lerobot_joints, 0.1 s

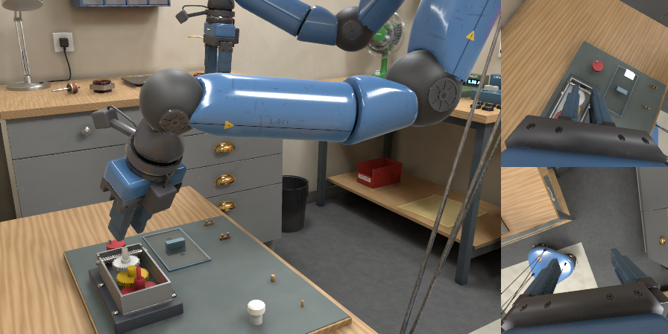R joints -1 31 86 2 -113 147, 619 -196 240, 8 2 -100, 56 -83 3, 94. L joints 27 14 82 26 -79 123, 582 370 106, 46 -25 -85, -48 -88 0, 22. Torso joints 796. Base. Camera 267 942 400, 22 -92 -31, -97 -23 -1
{"right_j1.pos": -0.9, "right_j2.pos": 31.0, "right_j3.pos": 86.5, "right_j4.pos": 1.6, "right_j5.pos": -112.8, "right_j6.pos": 147.3, "right_grip.pos": 100, "left_j1.pos": 27.3, "left_j2.pos": 14.4, "left_j3.pos": 82.4, "left_j4.pos": 26.0, "left_j5.pos": -78.9, "left_j6.pos": 122.7, "left_grip.pos": 24, "t1.pos": 795.8, "forward.pos": 0.0, "left.pos": 0.0, "turn_left.pos": 0.0}

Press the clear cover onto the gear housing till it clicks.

{"right_j1.pos": -0.9, "right_j2.pos": 31.0, "right_j3.pos": 86.5, "right_j4.pos": 1.6, "right_j5.pos": -112.8, "right_j6.pos": 147.3, "right_grip.pos": 100, "left_j1.pos": 26.1, "left_j2.pos": 12.1, "left_j3.pos": 86.7, "left_j4.pos": 27.6, "left_j5.pos": -82.0, "left_j6.pos": 120.2, "left_grip.pos": 24, "t1.pos": 795.7, "forward.pos": 0.1, "left.pos": 0.1, "turn_left.pos": 0.0}
